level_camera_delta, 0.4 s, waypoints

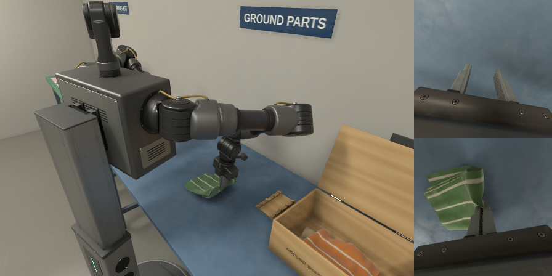R 60 726 872, -10 99 14, 61 17 -78, 3. L -285 671 1165, 0 100 0, 62 0 79, 45. Base. Camera 803, -1 49 87, 100 1 0

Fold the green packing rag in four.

R523531473504501504497 L500500500 B500500500
